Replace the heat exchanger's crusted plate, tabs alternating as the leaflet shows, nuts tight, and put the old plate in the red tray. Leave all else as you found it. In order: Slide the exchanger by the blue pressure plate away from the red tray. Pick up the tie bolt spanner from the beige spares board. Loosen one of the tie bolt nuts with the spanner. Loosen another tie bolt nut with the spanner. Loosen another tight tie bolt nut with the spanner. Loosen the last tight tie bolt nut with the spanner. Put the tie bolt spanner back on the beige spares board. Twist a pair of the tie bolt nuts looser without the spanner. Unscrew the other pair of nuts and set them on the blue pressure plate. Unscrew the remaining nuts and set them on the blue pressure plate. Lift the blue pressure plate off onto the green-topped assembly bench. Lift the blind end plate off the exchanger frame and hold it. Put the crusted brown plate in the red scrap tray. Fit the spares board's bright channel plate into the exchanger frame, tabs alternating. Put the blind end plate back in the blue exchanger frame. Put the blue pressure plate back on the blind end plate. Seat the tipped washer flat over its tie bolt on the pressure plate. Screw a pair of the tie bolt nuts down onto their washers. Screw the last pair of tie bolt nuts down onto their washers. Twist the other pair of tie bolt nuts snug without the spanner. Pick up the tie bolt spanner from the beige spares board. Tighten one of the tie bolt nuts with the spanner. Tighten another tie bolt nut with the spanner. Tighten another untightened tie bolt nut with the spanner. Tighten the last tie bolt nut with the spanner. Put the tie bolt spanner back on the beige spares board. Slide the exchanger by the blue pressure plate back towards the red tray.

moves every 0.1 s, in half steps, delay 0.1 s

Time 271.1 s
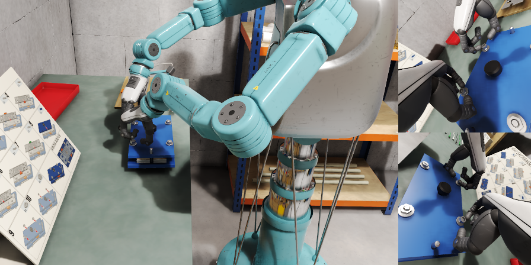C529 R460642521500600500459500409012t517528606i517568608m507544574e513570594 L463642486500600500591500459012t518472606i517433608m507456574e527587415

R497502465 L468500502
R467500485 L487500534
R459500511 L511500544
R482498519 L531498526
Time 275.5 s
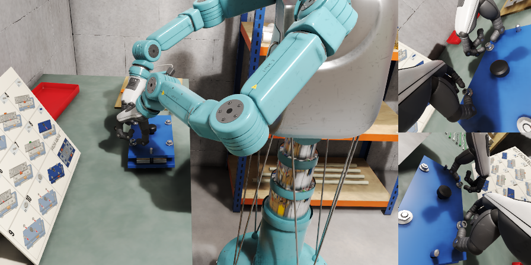C529 R459642519500600501453501411011t517528606i517565608m507544574e513571592 L462642487500600500592500461011t518472606i517434608m507456574e525587417

R501500501500564500500 L500500500500480500500
R500500500499562501500 L500502500500480500500
R499500499499540501500
R499500499 L500500500500496500500
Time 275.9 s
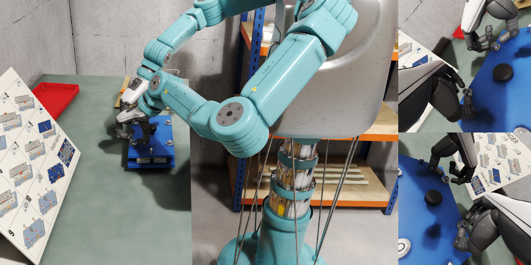C529 R459642520500600500423500436011t517528606i517565608m507544574e514571594 L462642488500600500596500472011t518472606i517434608m507456574e526589419

R500500500500504500500
R500500500
L500500500
hold
Rt500505500i500495500 Lt500495500i501505500
hold
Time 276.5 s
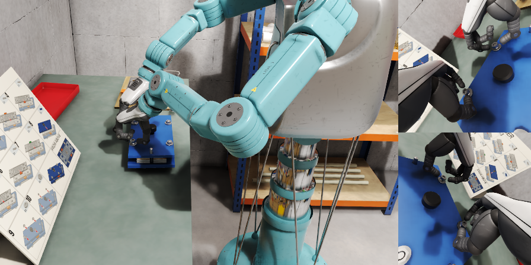C529 R459642520500600500422500437011t517528606i517565608m507544574e514572594 L462642488500600500596500473011t518472606i517434608m507456574e526589419

Lt500496500
Ri501495500 Lt500498500i500505500
Rt500501500i500495500 Li500505500
Rt500502500i500495500 Lt500498500i500505500
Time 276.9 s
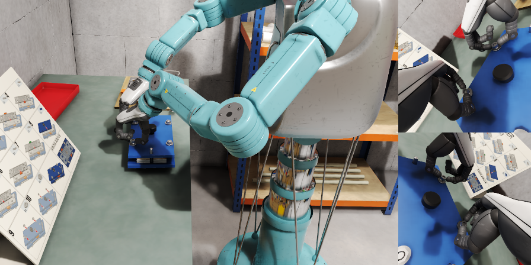C529 R459642520500600500422500437003t517533606i518560608m507544574e514572594 L462642488500600500596500473004t518467607i518440608m507456574e526589419

Rt500499499i500499499 Lt500501499i500501499
Rt501502498i501497497m500500498 Lt500498498i500503498m500500499
Rt501505497i501495496m500500497 Lt501496497i501505497m500500497
Ri501494497 Lt501494497i501506497
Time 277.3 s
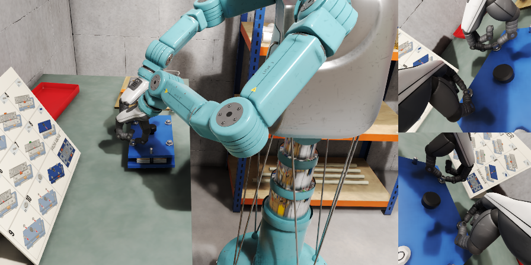C529 R459642520500600500422500437003t518533605i518558607m507544573e514572594 L462642488500600500596500473003t518467606i518442608m507456573e526589419

Rt500506498i501493497m500500497 Lt501494498i502507497m500500497
Rm500500497 Lt500494498m500500497
Rm500500497 Lm500500497
Rm500500497 Lm500500497
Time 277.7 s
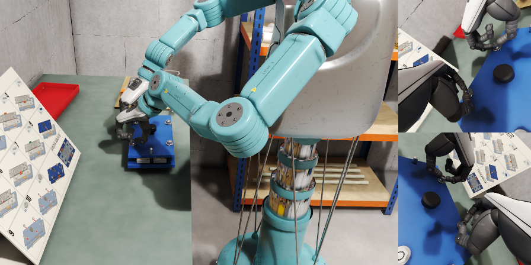C529 R459642519500600500422500437002t517534606i518558608m507544569e514572594 L462642487500600500596500473001t518466606i520442608m507456569e526589419

Rm500500497 Li500508496m500500497
R501500501500496500500 L501500501500496500500
R500500500500480500500i502492496m500500497 L503500500500480500500t501494497m500500497
R500500500500464500500 L501500499500464500500
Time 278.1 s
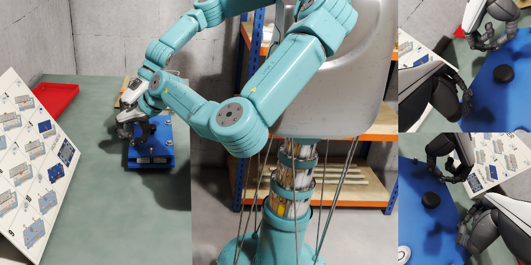C529 R459642520500600500424500435002t517534606i518558608m507544566e513571594 L462642488500600500597500475002t518466606i518442608m507456566e526590420

R500500500500452500500 L501500499500452500500
R500498500500448500500i501492496m500501498 L503500500500448500500m500499498e495522537
R500496500500452500500 L503498500500452500500
R500496500499458501500 L503496500499458501500
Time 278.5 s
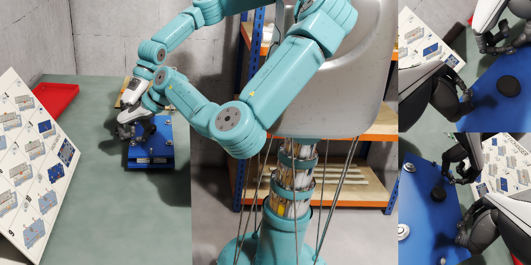C529 R458642519500600501449501414001t517535605i519557608m507545563e513570592 L462642487500600500600500508002t518466606i518442608m507456564e525595427

R501494499499468501500 L501494501499470501500
R501490499500480500500 L501492501500480500500
R500484500500490500500 L500486500500490500500
R500482500t501507497i501492496 L500482500
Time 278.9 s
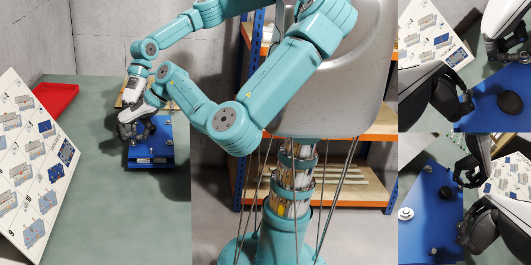C529 R459641519500600500467500406001t517534606i519556607m507545563e513571590 L462641488500600500596500527002t518466606i518442608m507455563e525596431

R499490501 L500488500
hold
hold
hold
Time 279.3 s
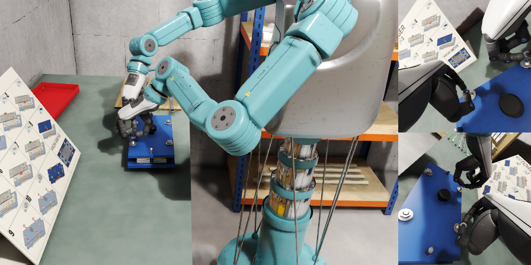C529 R458639519500600500468500405001t517534607i519555607m507545563e513571591 L462639488500600500596500528002t518466606i518442608m507455563e524596431

R505500518 L505500483
R507500537t502508496i501495498 L513502466
R508506544 L517508458
R507514537 L514514464
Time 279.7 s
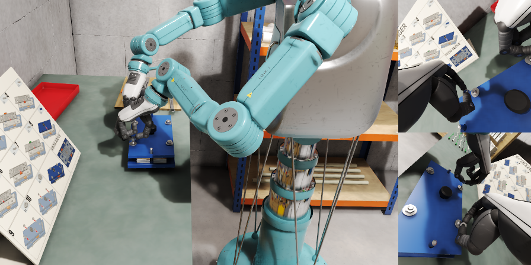C529 R459639524500600500468500405001t517534607i519555607m507545563e514571596 L464639483500600500596500528002t518466606i518442608m507455563e527595426

R504520523 L508518480
R502520510 L503520491
R501518501 L500518500
R501512499e497500494 L500512500
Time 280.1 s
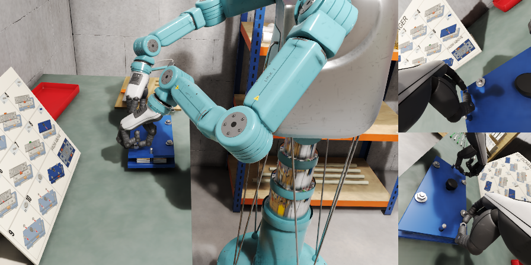C529 R460643528500600500468500405001t517534607i519555607m507545563e515573598 L466643479500600500596500528002t518466606i518442608m507455563e530596424

R499506499 L500506500e496496499
hold
hold
hold
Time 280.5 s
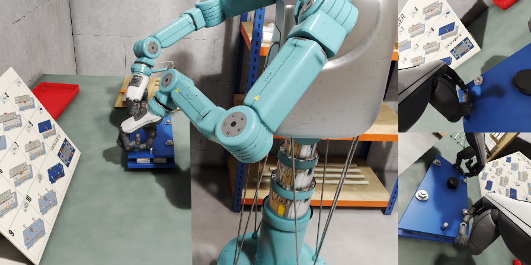C529 R460643528500600500468500405001t517534607i519555607m507545563e515572597 L466644479500600500596500528002t518466606i518442608m507455563e529595424

Rt501504498i500497499 Lt500497499i501504498
Rt500500501i500499500 Lt499500500i500501500
Rt500499500i500501500 Lt500501500i500499500
Rt500498500i500502500 Lt500502500i500498500
Rt500497500i500503500 Lt501503500i500497500
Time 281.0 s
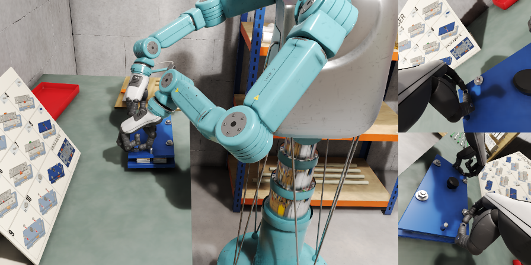C529 R460643528500600500468500405002t517533607i519555607m507545563e515572597 L466644479500600500596500528003t518467606i518442609m507455563e529595424

Rt500496500i500504500 Lt500503500i499497500
Rt500493500i499511501m500499504 Lt500505500i499494499m500501504
Rt500496499i498512501m500499506 Lt499503500m500502507
Rt500499500i498513502 Lm500502508
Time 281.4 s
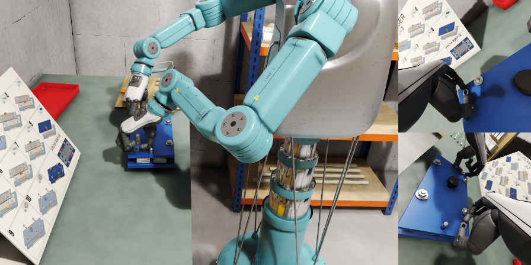C529 R460644529500600500467500405009t517527607i519559606m507544565e515573598 L466644479500600500596500528010t518471606i518437608m507456565e529595424

Rt500502500i498511502m499500506 Lm500500506
Rt500502500m499500506 Lm500499505
hold
R503498497i499501501m500500503 L500496500
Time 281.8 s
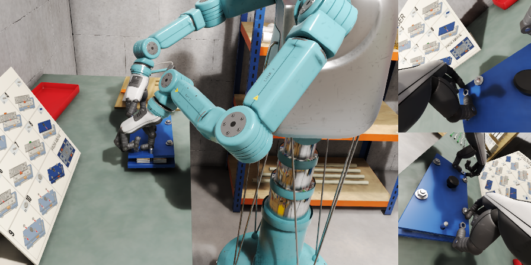C529 R460644528500600500467500406014t517528607i517570608m506544572e515573597 L466644479500600500596500528011t517472606i517435607m507457573e529595424

R503492497i500500501 L500492500
R503484497i500499501 L500484500
R503476497i500498500 L500476500
R517474497500502500500i500497500 L516474507500512500500
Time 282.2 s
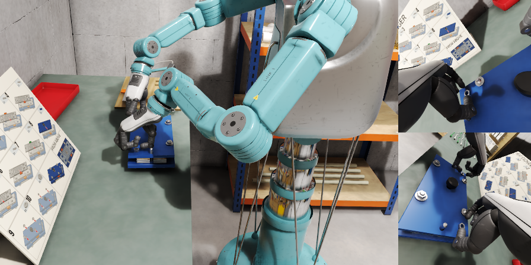C529 R460642528500600500467500405014t517528607i517570609m506544574e515571598 L466642479500600500596500528012t517472606i517434607m507456574e529595423

R542476490500504500500i501496499 L539476520500536500500
R569484482500506500500 L563486532500558500500
R584494478500508500500 L578496537499568499500
R586508479500510500500 L578508537499570499500
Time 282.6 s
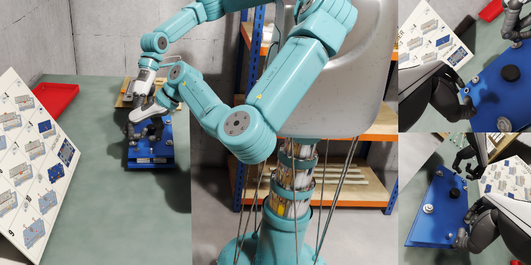C529 R470638525499600500464500407011t517528607i518566608m506544574e516567606 L475638484499600500600501499012t517472606i517434607m507456574e532592416

R577520482499510499500e509508517 L570520536501566499500e517480464
R555520486 L550522525501550499500
R527512492 L524512512501524499500
R507504498501502499500
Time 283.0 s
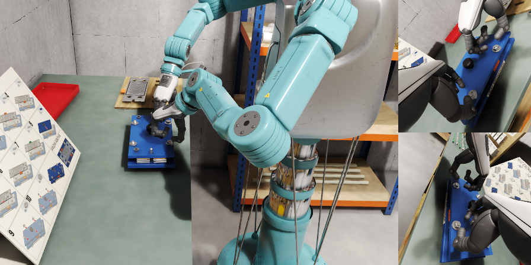C529 R484641522499600499460499408011t517528607i518566608m506544574e517569608 L487641490500600499592500460012t517472606i517434607m507456574e535589411

hold
R500500500500500500500 L499500499500500500500
R499500501 L501502501
R492506514 L513506507
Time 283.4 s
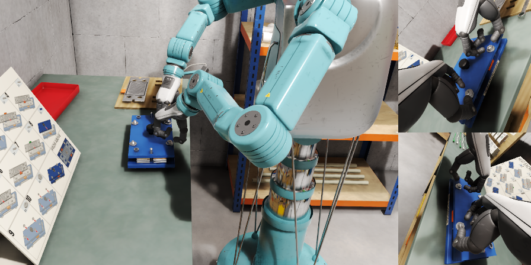C529 R484641522500600500459500409011t517528607i518566608m506544574e517569608 L487641490500600500591500459012t517472606i517434607m507456574e535589411

R489512523 L523512511
R512510511 L510510490
R534504488 L488504466
R527500468 L466500469
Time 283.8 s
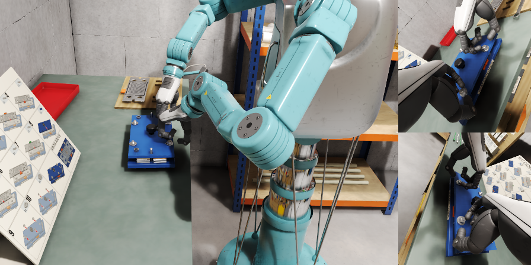C529 R486642524500600499459499409012t517528607i517568608m506544574e518570610 L489643489500600500591500459012t517472606i517433608m507456574e537589410

R502502463i500497499 L465500497
R467500483 L484500532
R454500511 L510500545
R473500532 L529498527t500499500
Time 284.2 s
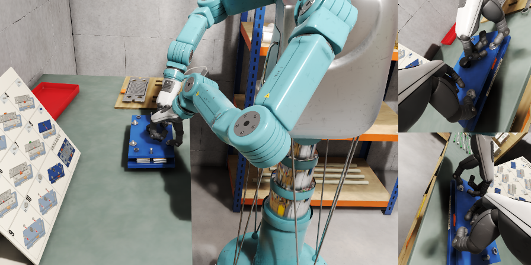C529 R483643520501600500459500409013t522526607i517566607m506544574e517571605 L486642492500600500591500459012t517473607i517434607m507456574e534591413

R494500538t495502499 L534502499
R530502517 L515502467
R546498489 L490500455
R530500468i500499500e495506482 L468500470e492476485
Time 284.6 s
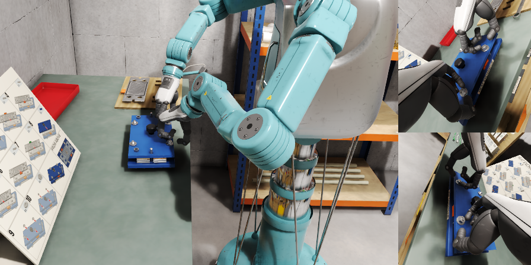C529 R486642524500600500459499409012t517528606i517568608m506544574e519571610 L489643489500600500591500459012t517472607i517433608m507456574e537589409

R500502462 L466500501
R467500483 L483498533
R456500511 L510500545
R473498532t499501500 L532500527
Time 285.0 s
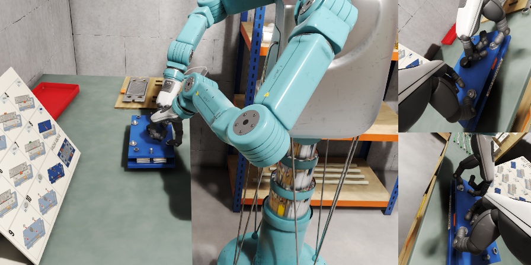C529 R483643520500600500459500409013t520526607i517566608m506544574e517570605 L486642492500600500591500459013t515473607i517434607m507456574e534590413

R495498537 L535502500t503499499
R530502517 L515500467
R546500489 L492498456
R529500467 L468500470
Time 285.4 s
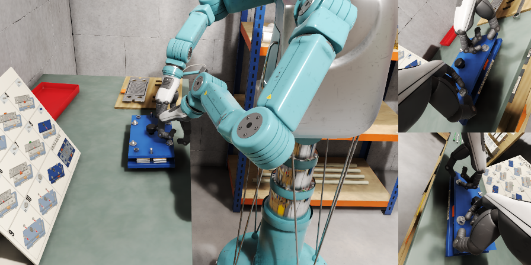C529 R486642524500600500459499409013t517528607i517568609m506544574e519571610 L489642489500600500591500459012t518472606i517433608m507456574e537589409

R500502462 L465502500t499500500
R467500483 L483500533
R455500513 L510500545
R471498533e498482514 L531498529t501499500
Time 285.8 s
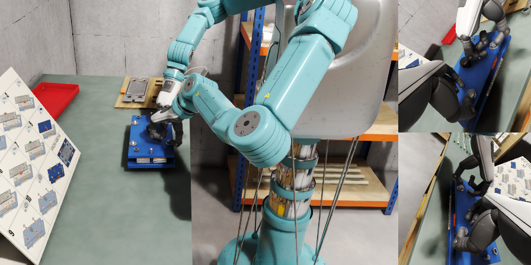C529 R483643520500600500459500409014t520526608i517566608m506544574e517571605 L486643492500600500591500459012t515473607i517434607m507456574e534590413

R495498537 L535500500
R530502517 L515502467
R546500489 L490500455e509468464
R527500468 L468500470i500501500
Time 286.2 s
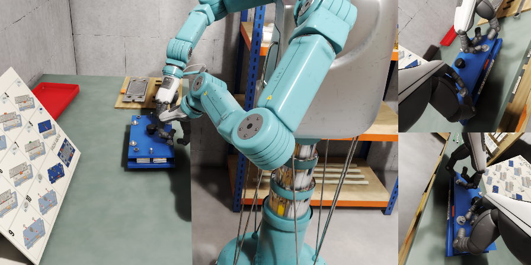C529 R486642524500600499459499409013t517528607i517568609m506544574e518570610 L489643488500600500591500459012t517472606i517433608m507456574e537589409

R500502462 L466500501
R468500484 L483500533
R455500513 L510500545
R473500532 L532498530
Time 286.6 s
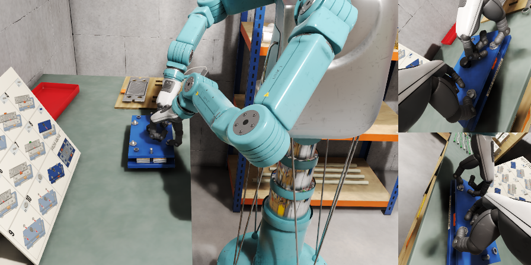C529 R483643520500600500459500409014t520526607i517566608m506544574e517570606 L486643492500600500591500459012t515473607i517434608m507456574e534590413

R497500535 L534500502t503499499
R530500517 L515502467
R546498489 L491500454
R527500468 L469500471
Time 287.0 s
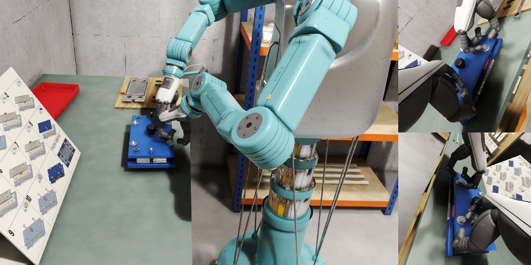C529 R486642524500600500459499409013t517528607i517568609m506544574e519571610 L489643488500600500591500459012t518472606i517433608m507456574e537588409

R500504462 L465500500
R466500484 L483500533
R455500513e488480489 L510500545
R471498533 L532498530t501499500
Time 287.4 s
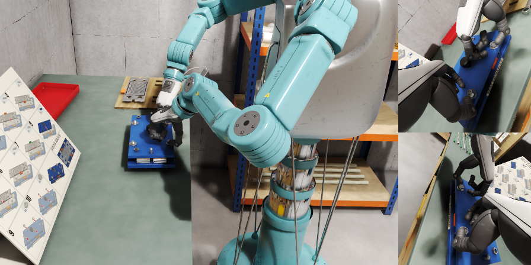C529 R483643520500600500459500409013t519526607i517566608m506544574e517570605 L486643492500600500591500459012t516473607i517434608m507456574e534590413

R498498537 L534500502
R532502516 L516502468
R545500487 L490500455
R527500468 L469502471e491478483
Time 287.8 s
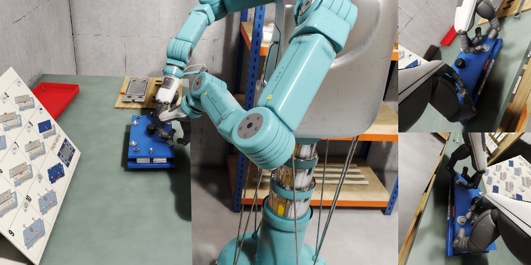C529 R486642524499600500459499409013t517528607i517568609m506544574e518570610 L489642489500600500591500459012t518472606i517433608m507456574e537589410

R502502463 L465502500
R468500484 L483498533
R454498511 L510498545
R471498533 L532498530t501499500
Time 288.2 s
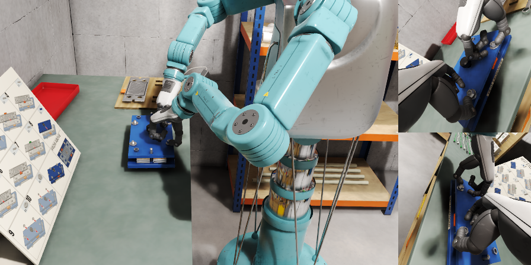C529 R483643520500600500459500409014t520526607i517566608m506544574e517570605 L486642492500600500591500459012t516473607i517434608m507456574e533590413

R494500538 L535502503
R530502517 L516502468
R546500489 L491500454
R529500467e495506482 L469500468
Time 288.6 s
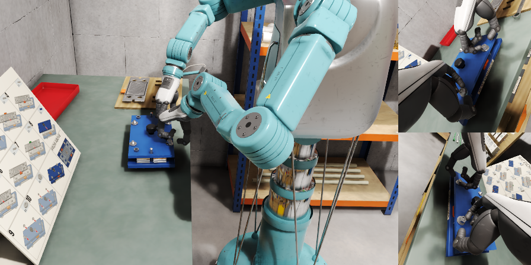C529 R486642524500600500459499409013t517528607i517568609m506544574e519571610 L489643489500600500591500459012t517472607i517432608m507456574e536588409

R500502462 L465500500
R467500483 L483500533
R458502510 L506500544
R481498518 L516498521
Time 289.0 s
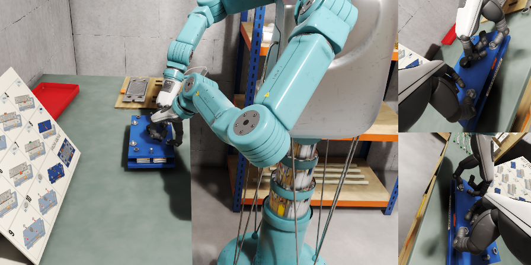C529 R483643520500600500459500409013t519526607i517566608m506544574e516570605 L486643492500600500591500459013t516473607i517434608m507456574e534590413

R506496514 L511498491
R517500505 L505502480
L504500490
L501500499
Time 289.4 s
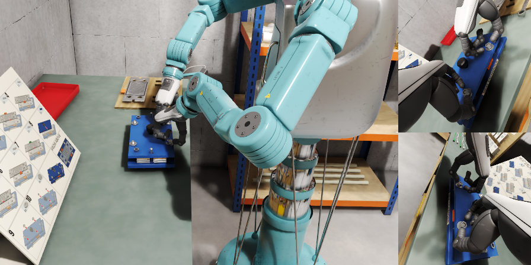C529 R484642522500600500459500409012t517528607i517566608m506544574e517570607 L487643490500600500591500459011t517472607i517434608m507456574e535590411

hold
hold
R493500513 L514500508
R491500524 L524500509
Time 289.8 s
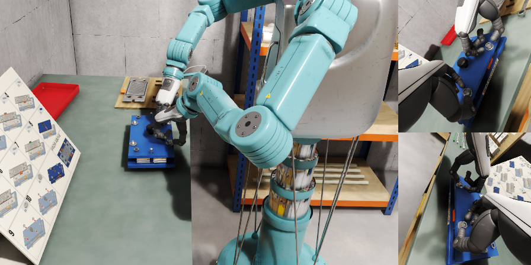C529 R484643522500600500459500409012t517528607i517566608m506544574e517570608 L488643491500600500591500459011t517472607i517434608m507456574e536590411

R510500512 L511500488
R534500488 L486500465
R527500468 L468500470
R503500462i501497499 L466500498i500502499e479494508
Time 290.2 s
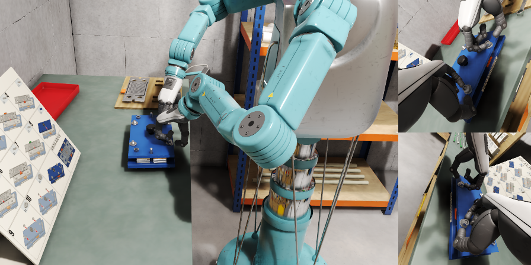C529 R487643522500600500459500409012t517528607i517567608m506544574e518571609 L487643487500600500591500459011t517472607i517434608m507456574e537588409

R468500484 L485500533
R455500513e488482489 L509500546
R473498532 L531498529
R500498535 L535498500
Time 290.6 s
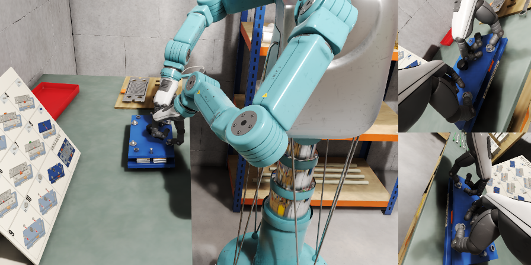C529 R481642522500600500459500409012t517527607i518565608m506544574e516569606 L488642493500600500591500459012t517472607i517435607m507456574e534591413

R532502516 L516502468
R544500489 L492500456
R527500468 L469500471i500501500
R502500463i500497499 L466500498
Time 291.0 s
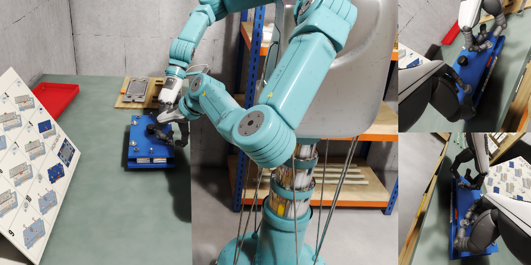C529 R487642522500600500459500409012t517528607i518566608m506544574e518570609 L487643487500600500591500459011t517472607i517434608m507456574e536587409

R468500484 L484500532
R455500513 L510500545
R473498532 L531498529
R500498535i500501500 L534498502
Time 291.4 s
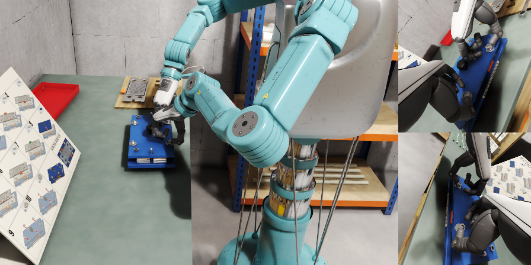C529 R481642522500600500459500409012t517527607i517565608m506544574e517569607 L488642493500600500591500459012t517472607i517434608m507456574e534591414

R530502515 L515500467
R545500487 L490500455
R527500468i500499500e495506485 L468500470e492476485
R500502465 L465502500
